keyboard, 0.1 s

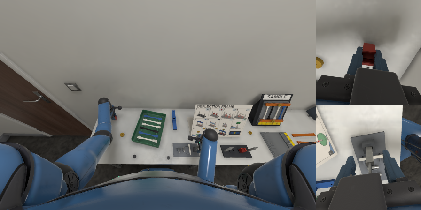R 292 797 209, 1 100 0, -1 0 -100, 60. L -393 840 473, 0 100 0, 1 0 100, 26. Base. Head 0 54. Camera 897, 0 81 59, 100 0 0

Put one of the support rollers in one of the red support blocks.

R> a23 f4 w1 L> x26
